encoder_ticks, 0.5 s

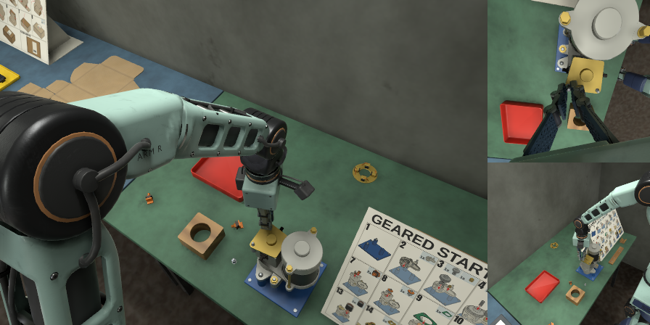R joints -25 24 -19 114 11 44 67, 456 73 1025, -1 0 -100, -91 -40 1, 10. Torso joints 442. Base. Camera 163 -159 1719, 45 42 -79, 58 -81 -10
1759,2316,1836,3347,2167,2553,2807,10,442,0,0,2048

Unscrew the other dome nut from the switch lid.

1903,2306,2008,3344,2069,2551,2121,7,442,0,0,2048
